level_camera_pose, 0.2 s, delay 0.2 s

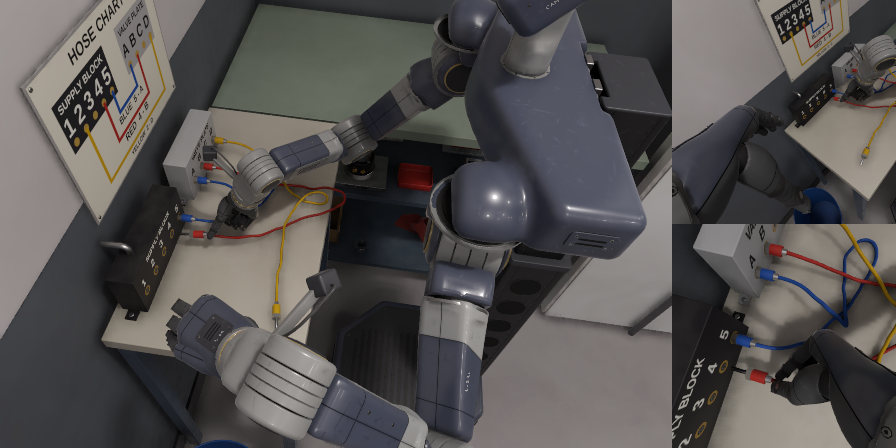R -223 852 628, -56 71 -42, 11 57 82, 0, tips 16 36 126, 16 53 126, 6 45 62, -10 44 56, -22 42 51. L -106 585 267, 1 96 28, 84 14 -52, 96, tips 15 12 123, 21 -106 124, 4 -106 125, -13 -107 122, -28 -104 102. Base. Camera 909, 4 79 61, 100 -5 0
R444713407444571458511557582000t500500500i500500500m500500500r500500500l500500500 L473646317501596528584514448096t500500500i500500500m500500500r500500500l500500500 B500500500

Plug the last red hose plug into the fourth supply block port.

R441713407443571458511557581000t502525490i504477489l501499500
